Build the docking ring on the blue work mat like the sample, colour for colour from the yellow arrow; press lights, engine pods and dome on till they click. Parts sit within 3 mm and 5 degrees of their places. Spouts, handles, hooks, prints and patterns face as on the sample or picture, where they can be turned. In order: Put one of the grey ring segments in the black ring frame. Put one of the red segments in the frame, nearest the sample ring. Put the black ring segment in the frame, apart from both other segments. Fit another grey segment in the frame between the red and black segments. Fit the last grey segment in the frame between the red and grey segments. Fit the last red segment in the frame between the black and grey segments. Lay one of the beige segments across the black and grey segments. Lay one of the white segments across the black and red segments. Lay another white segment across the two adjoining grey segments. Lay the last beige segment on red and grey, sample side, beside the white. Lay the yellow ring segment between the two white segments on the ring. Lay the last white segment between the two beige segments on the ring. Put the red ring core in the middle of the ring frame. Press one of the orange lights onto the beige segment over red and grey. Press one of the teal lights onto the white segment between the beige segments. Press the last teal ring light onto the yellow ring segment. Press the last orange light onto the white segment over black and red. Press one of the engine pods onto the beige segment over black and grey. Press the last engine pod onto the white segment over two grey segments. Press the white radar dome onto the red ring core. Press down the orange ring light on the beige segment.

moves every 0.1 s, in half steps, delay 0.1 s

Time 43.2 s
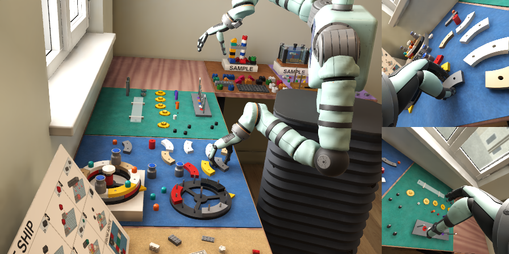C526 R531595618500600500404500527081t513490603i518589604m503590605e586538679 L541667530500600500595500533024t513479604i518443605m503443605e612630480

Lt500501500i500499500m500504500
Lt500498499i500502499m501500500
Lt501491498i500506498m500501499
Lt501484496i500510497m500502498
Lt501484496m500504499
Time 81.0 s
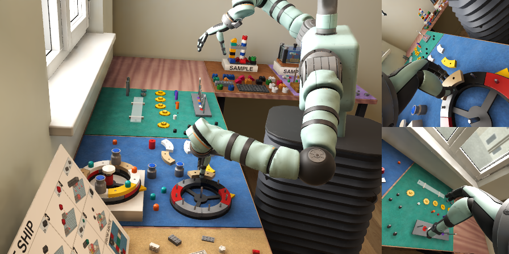C526 R531595618500600500404500527081t513490603i518589604m503590605e584547681 L524659498499600500494500400020t513476604i517444605m504444605e586614443

hold
hold
L503496500500502500500
hold
hold
L503500500498500501500
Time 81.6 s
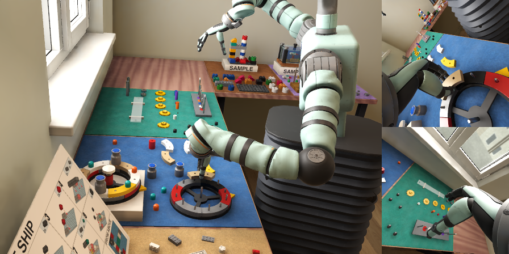C526 R531595618500600500404500527081t513490603i518589604m503590605e584547681 L524659498499600501493500400020t513476604i517444605m504444605e586614444

L503504500500498503500
L503504500
L503504500
L503504500
L501504502
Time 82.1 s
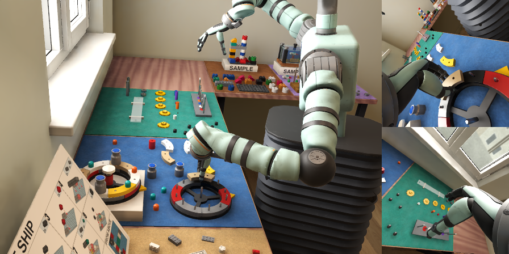C526 R531595618500600500404500527081t513490603i518589604m503590605e584547681 L524661498498600500494500400020t513476604i517444605m504444605e587615444

hold
L503498500
hold
hold
L501498502
L501502502t500489497i500507498m500505499
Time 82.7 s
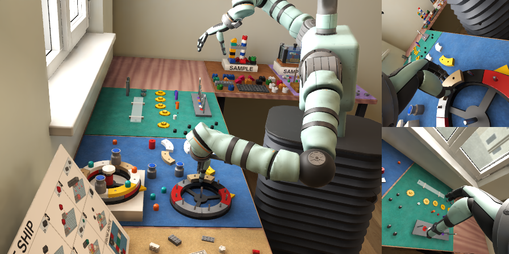C526 R531595618500600500404500527081t513490603i518589604m503590605e584547681 L524662498498600500494500400020t513476604i517444605m504444605e587616444

Lt500496499i500502499m500502499
L503500500t500501500i500499500m500499500
Lt500501500i500499500
Lt500502500i500498500m500498500
Lt500502500i500498500m500497500
L501492502t500506500i500495500m500494500
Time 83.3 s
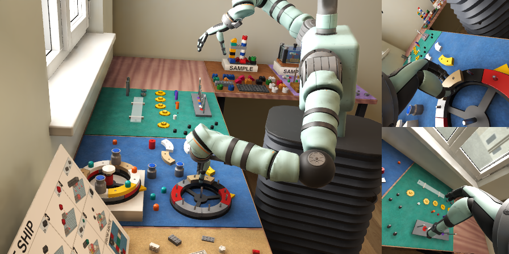C526 R531595618500600500404500527081t513490603i518589604m503590605e584547681 L524662498498600500494500400024t513479604i518442605m504442605e587616445

L501472504498502501500
L498454511498506501500
L490452530500516500500
L479460550500528497500
L472476560499534498500
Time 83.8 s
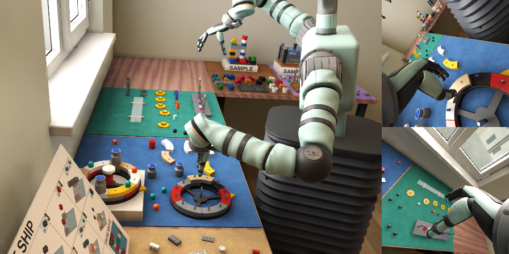C526 R531595618500600500404500527081t513490603i518589604m503590605e584547681 L523655501497600500488500401035t512484604i518437605m504437605e582612444

L470490564500536500500e420514546
L471496566502536499500e423520554
L474496566500538500500e423514558
L474496566500538500500
L471496566500536500500
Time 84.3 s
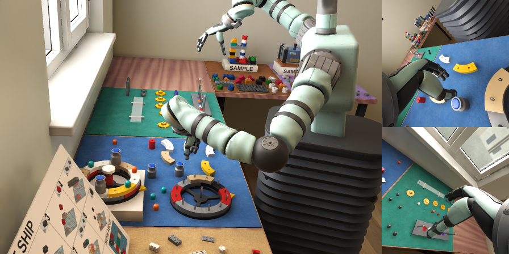C526 R531595618500600500404500527081t513490603i518589604m503590605e584547681 L515653519499600500455500411035t512484604i518437605m504436605e559614456

L471496566500536500500
L471496566500536500500
L473496564501536502500
L474496566501538502500
L474496566500536500500
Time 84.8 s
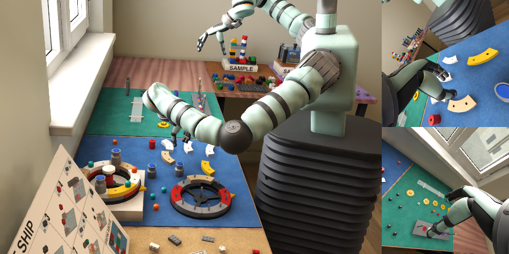C526 R531595618500600500404500527081t513490603i518589604m503590605e584547681 L506653537500600500426500433035t512484604i518437605m504436605e541614476

L473498564498536501500
L473508562498536501500
L475520555501532502500
L486530535501520502500
L498534514
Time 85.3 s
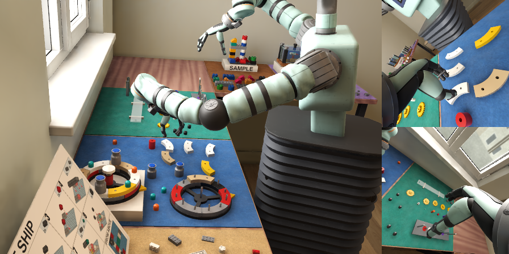C526 R531595618500600500404500527081t513490603i518589604m503590605e584547681 L498655554501600500408501462035t512484604i518437605m504436605e530610501

L501522502500502503500
L502506499
hold
hold
hold
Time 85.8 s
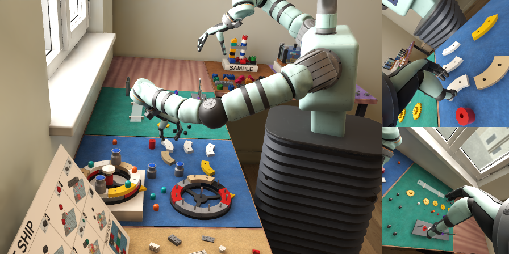C526 R531595618500600500404500527081t513490603i518589604m503590605e584547681 L497661556500600500406500466035t512484604i518437605m504436605e530611506

L503510500
L504524499t500497500i500502500m500503500
L504526499t500494500i500504500m500505500
L504522499m500505500
Lt500496500i500504500m500505500
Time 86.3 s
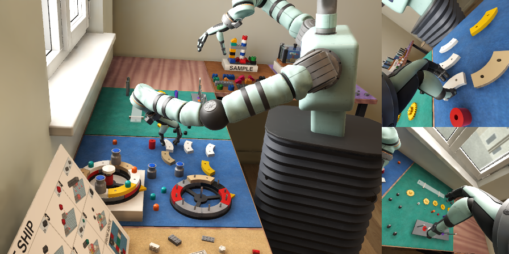C526 R531595618500600500404500527081t513490603i518589604m503590605e584547681 L497666556500600500406500465029t513481604i518439605m504440605e531614508

L503500500t500496500i500503500m500505500
Lt500496500i500503500m500505500
Lt500501500i500504501m500501500
hold
Lt500494499i500502500m500503499
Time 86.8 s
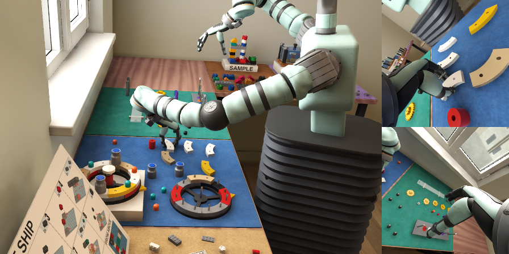C526 R531595618500600500404500527081t513490603i518589604m503590605e584547681 L497667557500600500406500465023t513479605i518444606m504444606e532614508

L503494498t501486497i500504498m500505498
L504476495t502481495i500507497m500506498
L507456490500498500500i500508497m500506498
L520450470i500510497m500508497
L536456447502496499500t501484495
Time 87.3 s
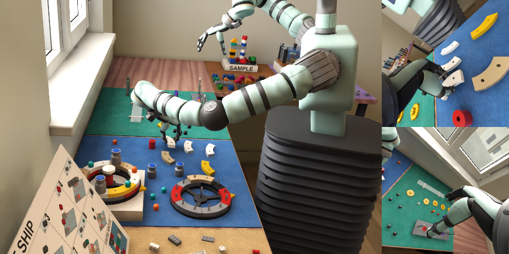C526 R531595618500600500404500526081t513490603i518589604m503590605e584547681 L498661555500600500406500465020t513476604i518444605m503444605e531613505

L546470427502494499500e525506408
L555484416499494498500e537510404
L557492412499494498500
L557494412500494497500
L558494413500494497500
